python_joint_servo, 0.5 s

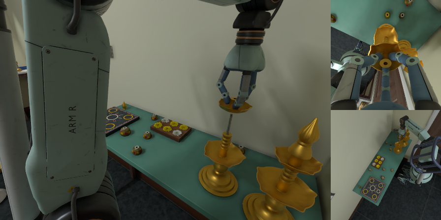R joints 26 -5 90 5 86 66, 353 -147 324, -1 1 -100, -4 -100 -1, 19, tips 0 -18 146, 15 8 146, -15 9 146. Torso joints 153. Base. Camera -81 -229 489, 72 55 -44, 61 -80 0
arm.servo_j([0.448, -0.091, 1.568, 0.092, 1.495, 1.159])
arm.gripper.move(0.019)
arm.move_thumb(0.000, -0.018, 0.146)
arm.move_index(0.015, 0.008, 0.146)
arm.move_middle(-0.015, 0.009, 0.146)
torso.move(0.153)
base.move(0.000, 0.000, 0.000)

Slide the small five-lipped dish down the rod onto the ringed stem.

arm.servo_j([0.439, -0.097, 1.609, 0.085, 1.454, 1.156])
arm.gripper.move(0.004)
arm.move_thumb(0.000, -0.006, 0.141)
arm.move_index(-0.001, 0.001, 0.138)
arm.move_middle(0.002, -0.001, 0.136)
